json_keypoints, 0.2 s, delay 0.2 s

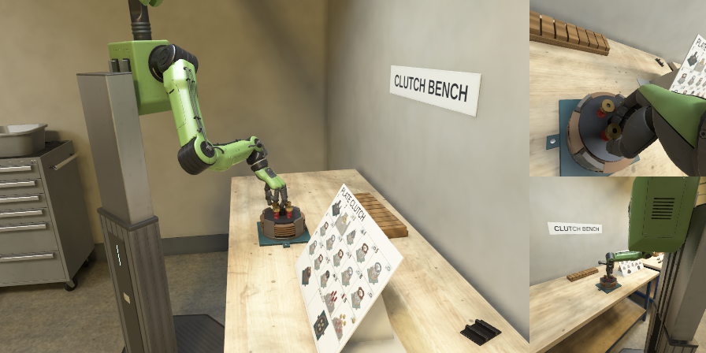R 269 -388 111, -1 9 -100, 13 -99 -9, 28, tips 15 26 125, 23 68 125, 5 69 126, -10 40 66. Base. Camera -658 -1280 646, 67 67 -32, 70 -71 -5
{"arm": {"points": [270.5, -398.8, 230.4, 266.1, -364.4, 113.0, 272.5, -411.6, 108.7], "thumb": [14.9, 25.8, 124.7], "index": [23.4, 67.8, 125.4], "middle": [5.4, 69.3, 125.9], "ring": [-9.9, 40.4, 66.1]}, "base": [0.0, 0.0, 0.000]}

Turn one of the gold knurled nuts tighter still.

{"arm": {"points": [271.5, -397.7, 231.3, 262.7, -364.3, 113.9, 276.4, -409.8, 109.7], "thumb": [14.8, 26.0, 124.7], "index": [23.4, 67.9, 125.4], "middle": [6.0, 68.8, 125.9], "ring": [-9.9, 40.6, 66.2]}, "base": [-0.1, 0.0, 0.000]}
